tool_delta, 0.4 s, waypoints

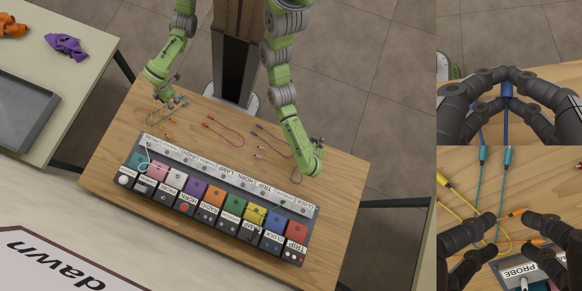R -228 1071 483, 0 100 0, 73 0 -68, 23, tips 18 -20 147, 18 20 147, -18 20 146, -18 -20 147. L 453 1164 305, 38 74 55, 83 0 -57, 0, tips 18 3 147, 18 -6 147, -18 -11 147, -18 6 147. Base. Camera 1237, 0 97 25, 100 0 0

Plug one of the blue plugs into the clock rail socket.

R500500501500500500501t500500500i500500500m500500500r500500500 L513501488500487500500t500471481i500541471m500540473r500462473 B500500500
